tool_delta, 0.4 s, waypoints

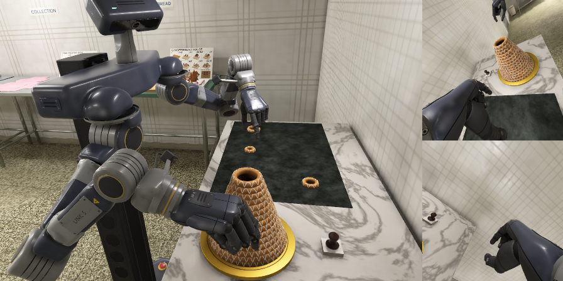R 34 375 360, 42 90 -9, 88 -43 -18, 12, tips 15 28 124, 15 67 126, 7 43 74, -10 40 66, -22 39 59. L 116 398 899, 0 100 0, -33 0 94, 57, tips 15 2 124, 15 -96 126, 7 -43 74, -10 -40 66, -21 -40 59. Base. Camera 617, -2 43 90, 100 5 0

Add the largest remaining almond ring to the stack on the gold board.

R500500500500500500499t500500500i500500500m500499499r500500500l501501499 L435621547500500493501t500501500i500500500r500500500l500500500 B500500500
